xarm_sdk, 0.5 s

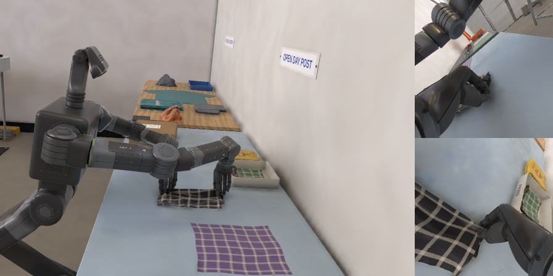R 609 55 24, 0 -25 -97, 0 97 -25, 0, tips 17 38 125, 23 51 126, 4 47 125, -13 47 122, -27 49 109. L 380 54 24, 0 -35 -94, 0 94 -35, 0, tips 14 -36 125, 21 -50 126, 4 -52 126, -13 -47 122, -27 -49 109. Base. Camera 361 -1386 674, 12 95 -28, 99 -10 10
right.set_servo_cartesian([609.2, 54.9, 23.6, -165.6, 0.1, 179.9])
right.set_gripper_position(0)
right.move_thumb(16.6, 37.8, 125.3)
right.move_index(23.3, 51.0, 125.8)
right.move_middle(4.1, 47.1, 125.4)
right.move_ring(-12.8, 47.2, 121.7)
right.move_little(-27.2, 48.6, 109.2)
left.set_servo_cartesian([379.8, 53.9, 24.0, -159.7, 0.1, -179.8])
left.set_gripper_position(1)
left.move_thumb(14.0, -36.0, 124.9)
left.move_index(21.0, -50.3, 125.6)
left.move_middle(4.2, -51.9, 125.6)
left.move_ring(-13.1, -47.4, 122.2)
left.move_little(-27.2, -48.8, 109.2)
base.move(0.0, 0.0, 0.0)

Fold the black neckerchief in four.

right.set_servo_cartesian([610.4, 55.0, 23.8, -165.7, 0.3, 179.9])
right.set_gripper_position(213)
right.move_thumb(15.0, 26.6, 124.3)
right.move_index(20.9, 67.7, 125.9)
right.move_middle(3.8, 66.2, 125.1)
right.move_ring(-12.4, 67.2, 122.0)
right.move_little(-28.1, 67.3, 109.7)
left.set_servo_cartesian([378.4, 54.6, 23.3, -159.8, -0.1, -179.8])
left.set_gripper_position(215)
left.move_thumb(15.0, -26.3, 124.4)
left.move_index(21.1, -67.0, 125.4)
left.move_middle(4.0, -67.1, 125.3)
left.move_ring(-12.7, -65.7, 121.7)
left.move_little(-28.2, -65.7, 109.6)
